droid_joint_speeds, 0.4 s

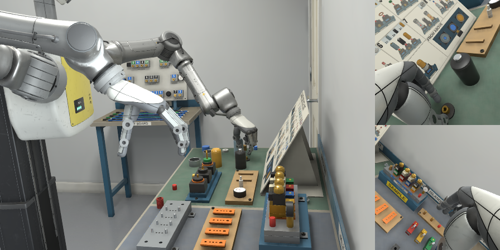R joints 65 125 -74 126 -86 40 -156, 422 -447 307, 0 0 -100, 100 0 0, 104, tips 9 -10 133, 25 112 135, 7 113 135, -11 113 131. L joints 78 68 -119 99 48 -4 44, 649 325 39, 0 0 -100, -76 65 0, 13, tips 15 -29 134, 16 -69 135, 7 -47 79, -11 -43 71. Torso joints 811. Base. Camera 570 -1200 535, -9 97 -24, 99 8 -8

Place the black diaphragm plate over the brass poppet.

[0.00, 0.00, 0.00, 0.00, 0.00, 0.00, 0.00, 0.00, 0.000, 0.000, 0.000, 0.000, 0.000, 0.000, 0.000, 0.000, 0.000, 0.000, 0.000, 0.000, -0.01, 0.00, 0.01, -0.01, 0.00, 0.00, 0.00, 0.89, 0.000, -0.005, 0.001, 0.002, -0.001, 0.000, 0.001, 0.000, 0.002, 0.000, 0.000, 0.000, 0.000, 0.000, 0.000, 0.000]
